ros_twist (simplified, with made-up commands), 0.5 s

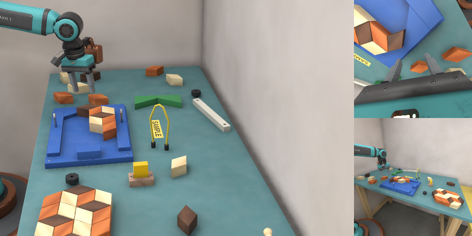R 461 -175 94, 13 -5 -99, -65 75 -12, 60. Base. Camera 112 -1746 757, 37 82 -44, 91 -41 0

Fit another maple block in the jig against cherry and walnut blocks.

twist: {linear: {x: 0.029, y: 0.258, z: -0.037}, angular: {x: 0.09, y: 0.15, z: -0.88}}
gripper: {position: 0.060}
cmd_vel: {linear: {x: 0.000, y: 0.000}, angular: {z: 0.000}}
